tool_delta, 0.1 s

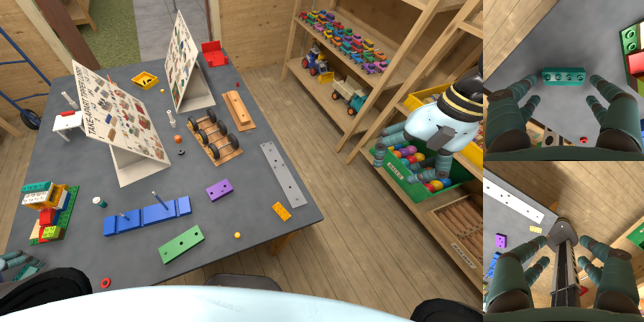R 312 336 219, -5 100 -6, 80 0 -60, 46, tips 19 -31 131, 19 31 131, -19 31 131, -19 -31 131. L -602 633 37, 8 100 -3, 32 0 95, 75, tips 18 46 131, 19 -46 131, -19 -46 131, -19 46 131. Base. Head 4 56. Camera 1464, 0 83 56, 100 0 0

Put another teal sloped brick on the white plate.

R500500500500500500499t500500500i500500500m500500500r500500499 L500500509500500500494t500495500i500505500m500506500r500495500 B500500500
